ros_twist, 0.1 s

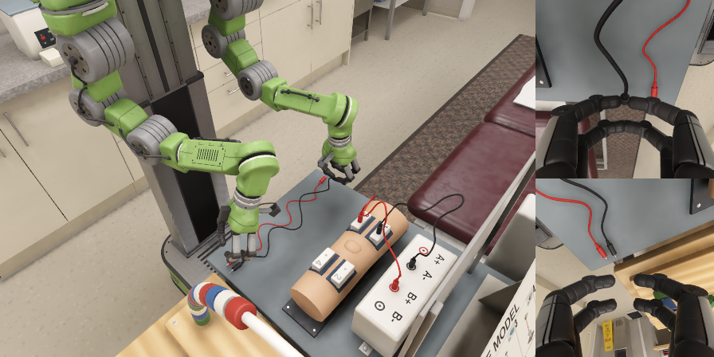R 427 -199 848, -8 -39 -92, 92 -38 8, 22, tips 18 -19 131, 18 19 131, -18 19 131, -18 -19 131. L 438 213 798, -1 12 -99, -100 -3 1, 6, tips 18 10 130, 18 -12 131, -18 -5 130, -18 6 131. Base. Camera 870 -447 1566, -54 47 -70, 71 70 -7

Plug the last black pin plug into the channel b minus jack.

right_twist: {linear: {x: -0.050, y: 0.002, z: -0.114}, angular: {x: -0.45, y: 0.45, z: -0.03}}
right_gripper: {position: 0.022}
right_thumb: {thumb_x: 0.000, thumb_y: 0.000, thumb_z: 0.000}
right_index: {index_x: 0.000, index_y: 0.000, index_z: 0.000}
right_middle: {middle_x: 0.000, middle_y: 0.000, middle_z: 0.000}
right_ring: {ring_x: 0.000, ring_y: 0.000, ring_z: 0.000}
left_twist: {linear: {x: 0.003, y: 0.000, z: 0.002}, angular: {x: -0.08, y: -0.03, z: -0.02}}
left_gripper: {position: 0.000}
left_thumb: {thumb_x: 0.000, thumb_y: 0.010, thumb_z: 0.001}
left_index: {index_x: 0.000, index_y: 0.000, index_z: 0.000}
left_middle: {middle_x: 0.000, middle_y: 0.000, middle_z: 0.000}
left_ring: {ring_x: 0.000, ring_y: 0.000, ring_z: 0.000}
cmd_vel: {linear: {x: 0.000, y: 0.000}, angular: {z: 0.00}}
